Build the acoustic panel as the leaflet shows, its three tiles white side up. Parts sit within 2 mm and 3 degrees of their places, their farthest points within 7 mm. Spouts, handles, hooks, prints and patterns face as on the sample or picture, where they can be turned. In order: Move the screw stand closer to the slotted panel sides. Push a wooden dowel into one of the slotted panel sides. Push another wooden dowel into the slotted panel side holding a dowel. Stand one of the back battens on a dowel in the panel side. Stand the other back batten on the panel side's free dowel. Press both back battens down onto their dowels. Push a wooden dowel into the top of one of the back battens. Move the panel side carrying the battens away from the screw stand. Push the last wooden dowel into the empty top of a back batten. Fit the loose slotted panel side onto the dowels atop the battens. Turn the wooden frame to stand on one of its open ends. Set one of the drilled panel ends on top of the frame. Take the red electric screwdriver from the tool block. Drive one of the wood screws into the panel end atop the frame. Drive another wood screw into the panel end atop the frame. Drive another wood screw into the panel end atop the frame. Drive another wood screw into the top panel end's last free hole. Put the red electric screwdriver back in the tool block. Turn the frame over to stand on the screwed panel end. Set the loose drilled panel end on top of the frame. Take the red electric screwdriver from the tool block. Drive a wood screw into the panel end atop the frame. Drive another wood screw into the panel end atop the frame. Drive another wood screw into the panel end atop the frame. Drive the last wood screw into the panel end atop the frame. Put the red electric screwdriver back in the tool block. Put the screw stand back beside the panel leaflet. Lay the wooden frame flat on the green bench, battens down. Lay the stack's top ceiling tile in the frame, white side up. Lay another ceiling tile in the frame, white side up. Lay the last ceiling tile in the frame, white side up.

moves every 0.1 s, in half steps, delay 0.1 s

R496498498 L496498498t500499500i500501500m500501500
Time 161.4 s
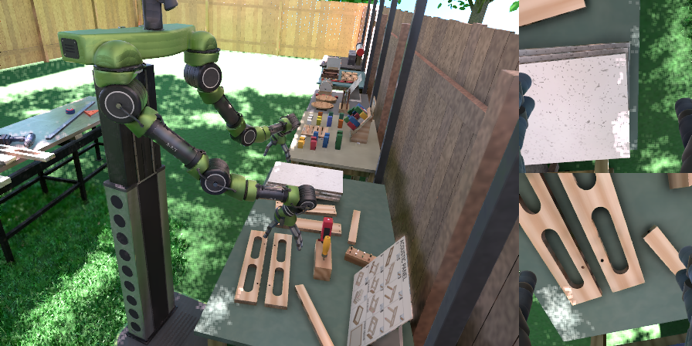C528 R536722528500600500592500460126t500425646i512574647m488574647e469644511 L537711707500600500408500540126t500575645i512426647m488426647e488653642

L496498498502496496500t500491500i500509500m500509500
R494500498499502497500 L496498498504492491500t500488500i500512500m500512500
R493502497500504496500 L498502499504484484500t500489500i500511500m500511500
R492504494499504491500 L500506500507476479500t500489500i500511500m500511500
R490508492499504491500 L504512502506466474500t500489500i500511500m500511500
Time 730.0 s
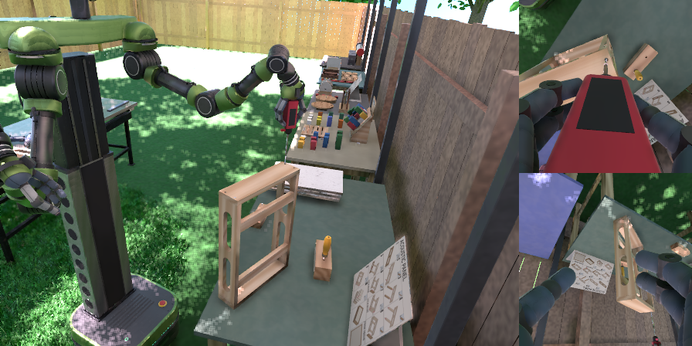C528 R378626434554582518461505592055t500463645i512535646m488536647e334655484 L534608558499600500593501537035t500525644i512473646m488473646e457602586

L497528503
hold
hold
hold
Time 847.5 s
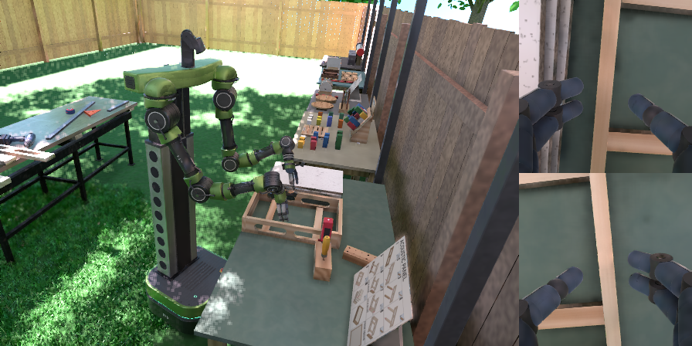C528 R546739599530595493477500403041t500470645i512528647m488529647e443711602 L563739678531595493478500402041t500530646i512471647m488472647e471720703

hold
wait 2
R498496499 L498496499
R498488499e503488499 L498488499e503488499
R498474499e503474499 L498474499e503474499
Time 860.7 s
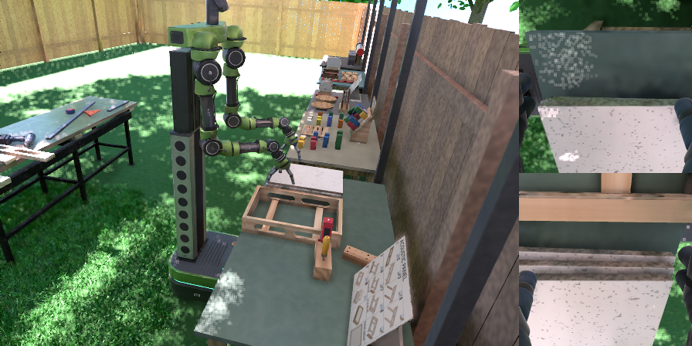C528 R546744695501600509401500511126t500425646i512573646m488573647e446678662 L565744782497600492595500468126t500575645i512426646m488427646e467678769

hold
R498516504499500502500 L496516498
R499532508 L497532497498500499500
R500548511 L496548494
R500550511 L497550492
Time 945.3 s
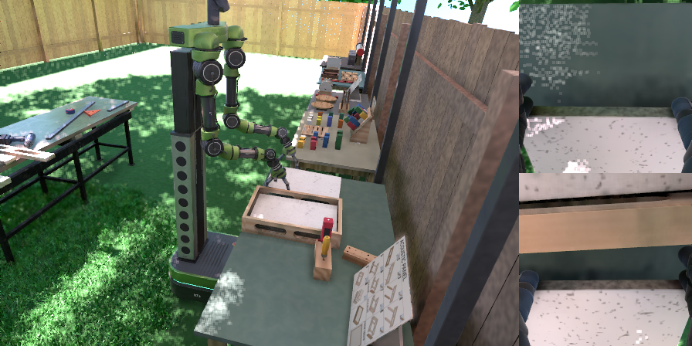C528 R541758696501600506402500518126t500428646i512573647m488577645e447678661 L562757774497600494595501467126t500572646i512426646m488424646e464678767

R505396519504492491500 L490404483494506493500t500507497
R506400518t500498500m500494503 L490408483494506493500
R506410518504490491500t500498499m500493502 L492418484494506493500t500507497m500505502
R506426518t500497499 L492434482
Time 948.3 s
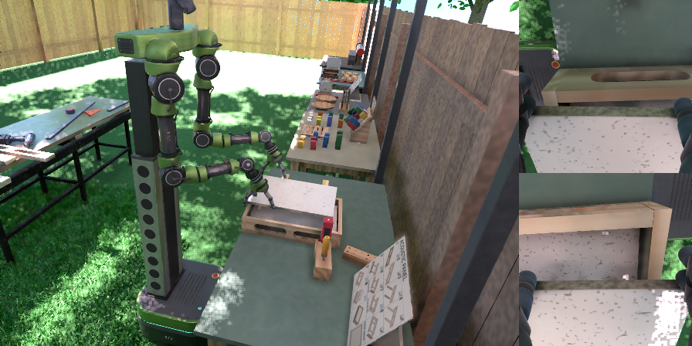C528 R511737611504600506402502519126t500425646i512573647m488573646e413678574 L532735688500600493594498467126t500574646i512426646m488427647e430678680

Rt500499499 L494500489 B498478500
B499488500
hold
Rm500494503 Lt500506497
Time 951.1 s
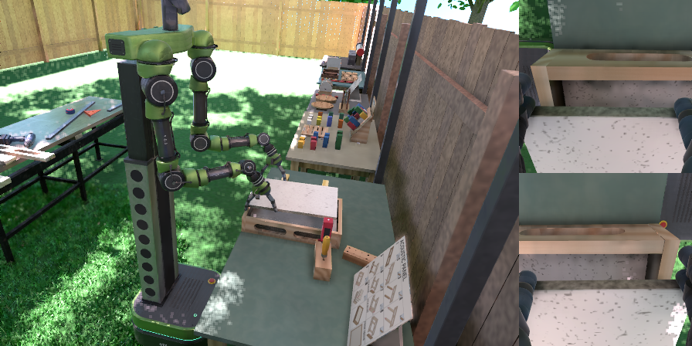C528 R515735606504600505401503514126t500425646i512573647m488573647e416678571 L533735685501600492596496471126t500574645i512426646m488426647e431678675

R508504518507492509500 L495510481498508510500
R510508517508492512500 L498514480498508514500
R510510517510492513500 L499516480500508515500
R515510517510492513500 L501518481500506515500
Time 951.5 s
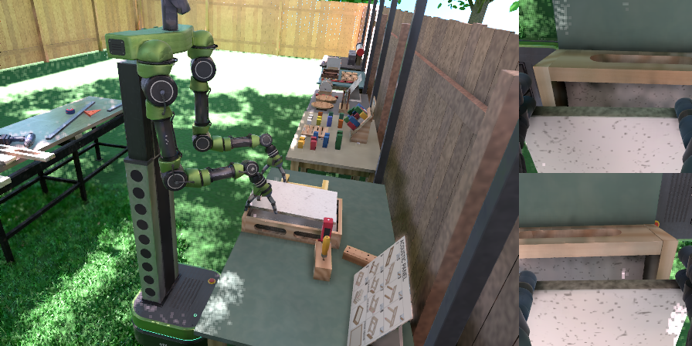C528 R516738606496600507401495515126t500425646i512573647m488573647e420678572 L533738685493600494596505471126t500575645i512426646m488427647e435678676

R517512516509492510500 L504520480499506513500t500506497m500501500
R520512515508492508500 L507520477496506509500
R523512514 L509518478
R523510514 L512516477
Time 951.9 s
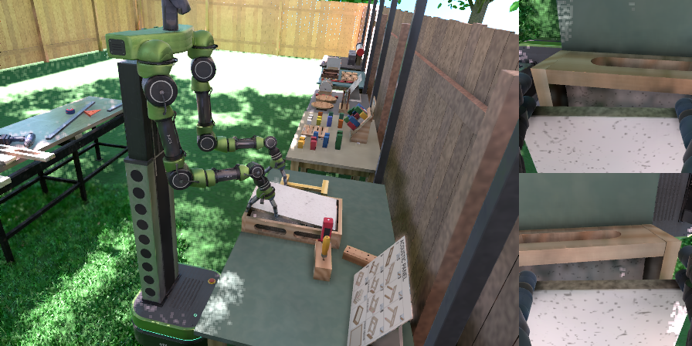C528 R517741606489599509402488514126t500425646i512573647m488573647e425677573 L535741684486599495595512472126t500575645i512426646m488427647e440678677

R523506514 L511514479t500506497
R522504515 L509512478
R517500516 L505508478
L499504480m500501500
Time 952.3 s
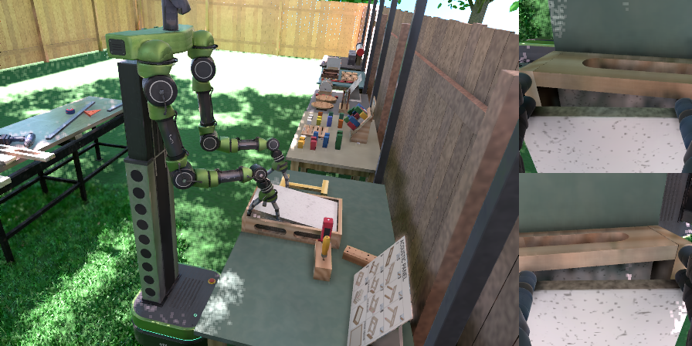C528 R520744605488599509402487514126t500425646i512573647m488573647e428677574 L537744684485599495595513472126t500575645i512426646m488427647e443678677

hold
Rm500495503 Lm500500501
Lt500505498m500500501
hold
Rm500494502
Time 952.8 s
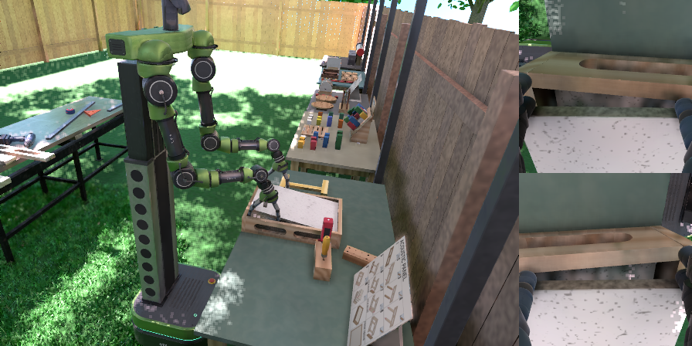C528 R520744605488599509402487514126t500425646i512573647m488573647e428677574 L538744684485599495595513472126t500575645i512426646m488426647e444678677

hold
R503490519505494493500t500500499m500494501 L493498480494508498500
R503492519 L493500480
R501496518 L492504482
R504496517502496494500 L493502484495504496500m500500499
R503494514502500494500 L493502486495500496500
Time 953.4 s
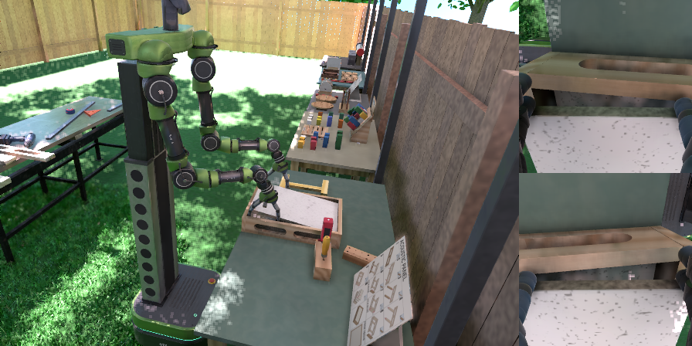C528 R520745605488599509402487515126t500425645i512573647m488574646e428677574 L537745684485599495595513471126t500575645i512426646m488427647e444678677

R504492512502502494500 L495498487495498496500
R502490510503504493500t500499501 L494498489497494497500
R501492507503508493500 L494498493498492495500
R502492505501510492500 L495500496497490492500t500504498
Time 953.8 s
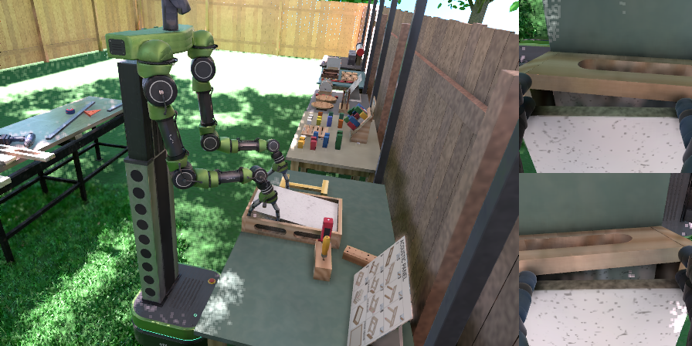C528 R520745605489599509402488516126t500425646i512573647m488573647e427677574 L538745684487599495595512472126t500577645i512426646m488427646e443678677

R500496504500510489500 L494502498496490490500
R500498504499508487500 L493504497494492489500t500501500m500500501
R500500506498508484500t500501500 L491506496495492487500t500499501
R499502508499506482500m500497501 L491506496495494485500t500497502
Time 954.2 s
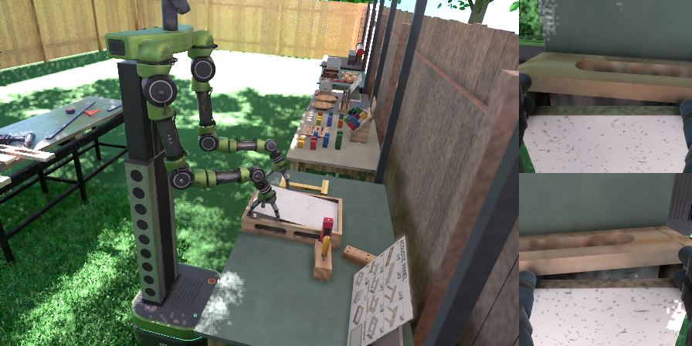C528 R520745605495600508402494517126t500425646i512573647m488572647e424677573 L537745684492599493596506473126t500579644i512426646m488426647e440678677

R497502507499506482500 L492506494496494483500t500496501
R497502507499506482500m500498501 L492506494496494483500t500496501m500501500
R497500507499506487500 L492506494495494487500
R500498506500506489500 L492504494496494490500
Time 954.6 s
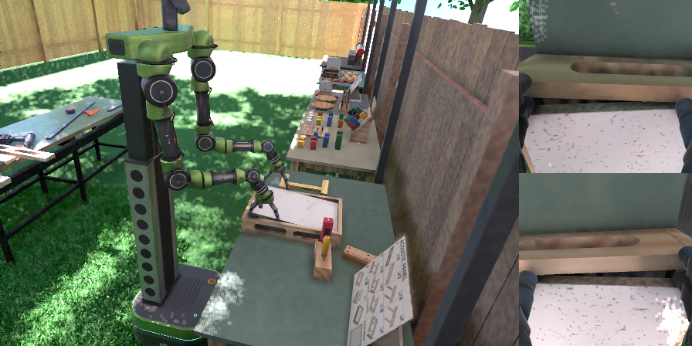C528 R519746605504600506402503517126t500426646i512573647m488572647e420678572 L537747684501600491596497473126t500575645i512426646m488426646e436678676

Lm500502500
R501496507m500499500
hold
Rm500499500 Lm500502501
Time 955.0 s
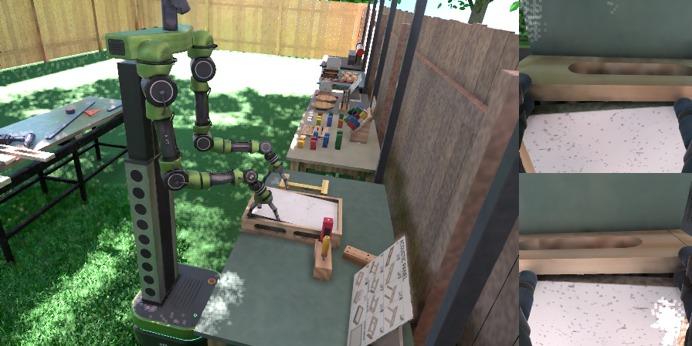C528 R519747605507600505402506517126t500426646i512573647m488572647e419678572 L537747684504599491596494473126t500574645i512426646m488425646e434678676

Rm500499500
Rm500499500 Lm500503501
Rm500499500
Rm500500501 Lm500503501
R500494506m500501500
Lm500503502
R498494506
L494498493
hold
Lm500504501
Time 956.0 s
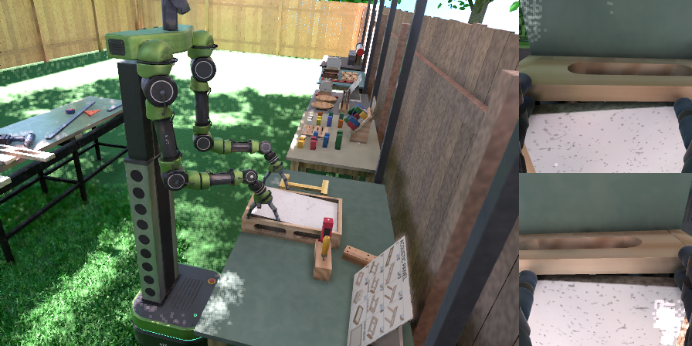C528 R519747605507600505402506517126t500426646i512573647m488573647e419678572 L537747684504599491596494473126t500574645i512426646m488426647e434678676

Rm500501499
R501494507
hold
L493500495
hold
Rm500501500 Lm500502500
hold
Lm500501500
hold
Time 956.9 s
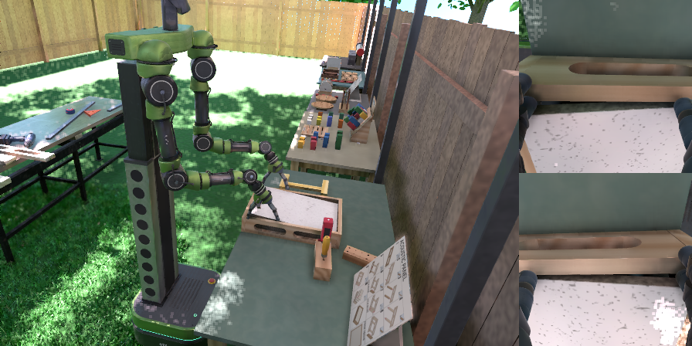C528 R519747605507600505402506517126t500426646i512573647m488574647e419678572 L537747684504599491596494474126t500574645i512426646m488427647e434678676

Lm500501501
hold
L493498495m500501501
hold
R503492508
Rm500499500 Lm500501500
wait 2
R504494506 L495500496
R506494507
Lm500501500
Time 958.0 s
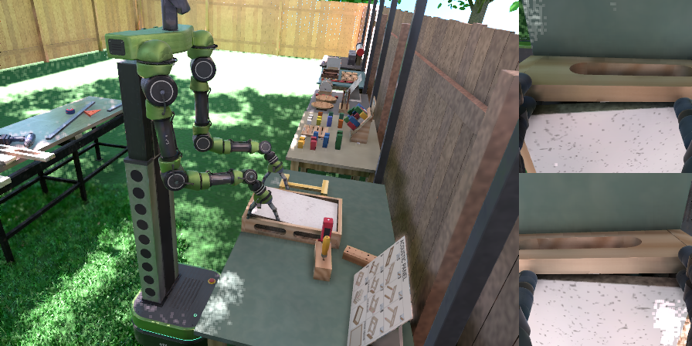C528 R519747605507600505402506517126t500426646i512573647m488574646e419678572 L536747684504599490596494474126t500574645i512426646m488427647e434678675

R504492506 Lm500501500
Rm500498501 Lm500500501
Lm500499500
hold
Rm500498501 Lm500501500
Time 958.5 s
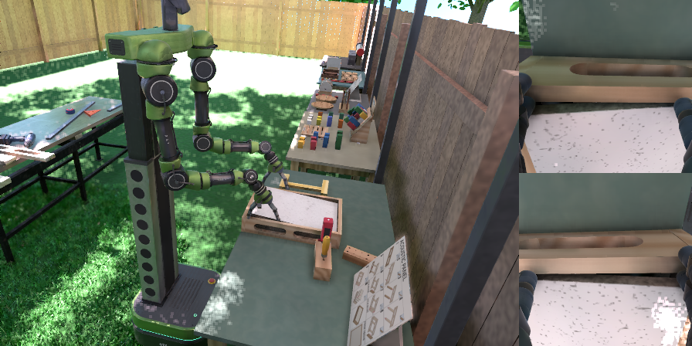C528 R519747605507600505402506517126t500426646i512573647m488574647e419678572 L536747685504599490596494474126t500574645i512426646m488426647e434678675

R501494503 L495498496
R498494488m500498500 L497498507
R494492474 L501498518
R493490469m500498500 L504494528
R492488473m500501500 L505488530
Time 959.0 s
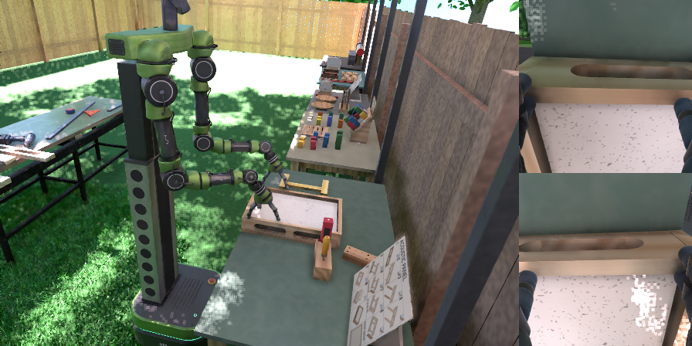C528 R519746603507600506402506519126t500426646i512573647m488572647e418678571 L537747686503599490597494475126t500574645i512426646m488427647e435678676

R495476485 L502476520
R498464495 L501464509
R498454504 L497454497
R499452508 L496452490
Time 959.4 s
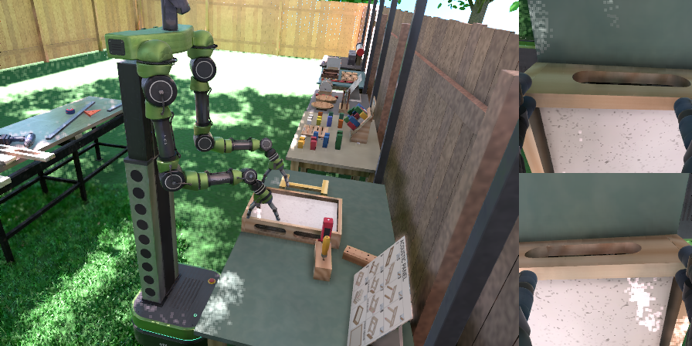C528 R519742601507600506402505520126t500426646i512573647m488573647e417678570 L537743689503599490597494476126t500574645i512426646m488427647e435678676

R499464508 L496462490
R500478506
hold
hold
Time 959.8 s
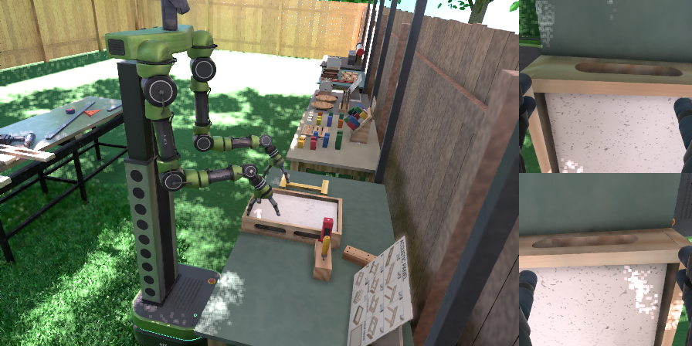C528 R519738602507600506402505520126t500426646i512573647m488573647e417678571 L537738688503599490597494476126t500574645i512426646m488427647e434678676

hold
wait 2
R487484501 L487484501
R476470501 L476470505
R460452503 L462452508
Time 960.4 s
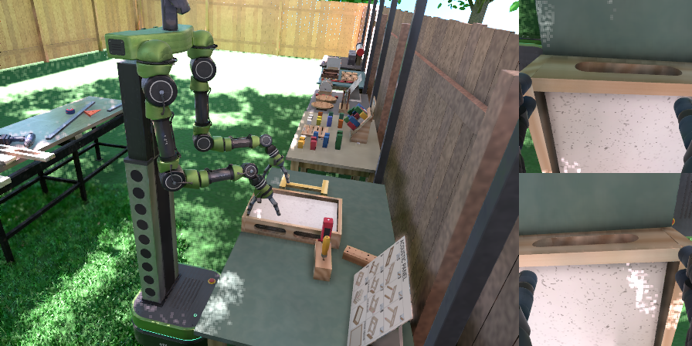C528 R518737602507600506402505520126t500426646i512573647m488573647e416678570 L536738688503599490597494476126t500574645i512426646m488427647e433678675

R449440503 L452438512
R444430505 L446428515
R439426505 L444424516
R441426506 L444424516
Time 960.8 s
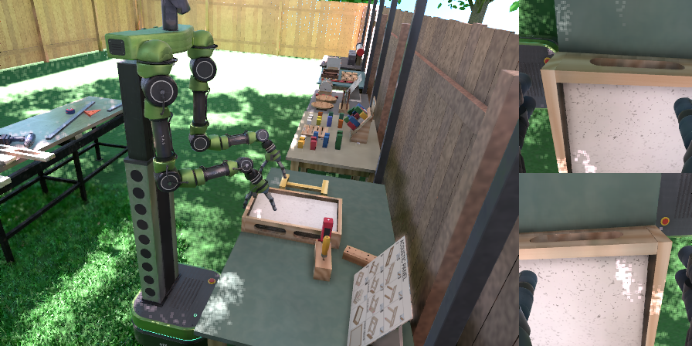C528 R511728603507600506402506520126t500426646i512573647m488573647e410678568 L530729690504599490597494476126t500574645i512426646m488427647e427678673

R443430507 L446428515
R450440505 L454440511
R462452504 L464452509
R473468502 L476470505
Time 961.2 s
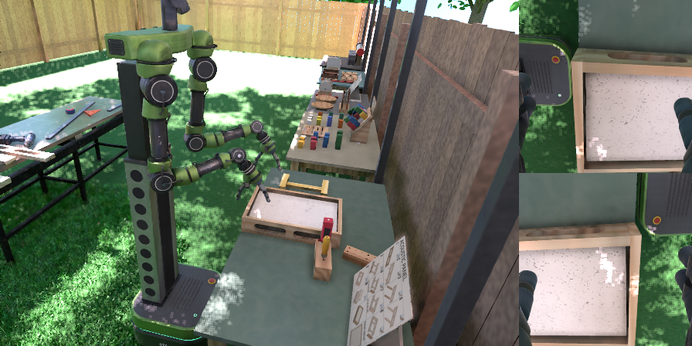C528 R503718604507600506402506520126t500426646i512573647m488573647e406678565 L522718692504599490597494476126t500574645i512426646m488427647e423677671

L486482503
L493492501
hold
hold
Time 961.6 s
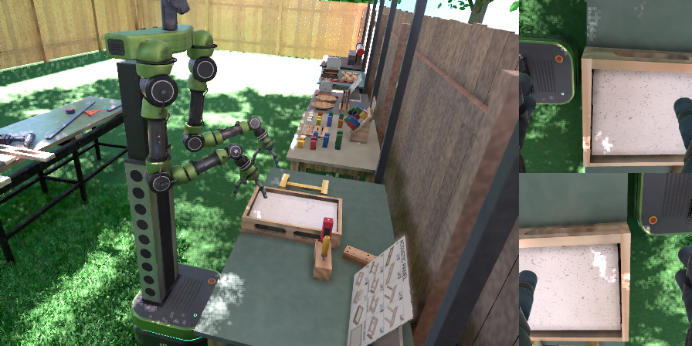C528 R501715604507600506402505520126t500426646i512573647m488573647e405678565 L520716692503599490597494476126t500574645i512426646m488427647e422677670

hold
hold
hold
hold
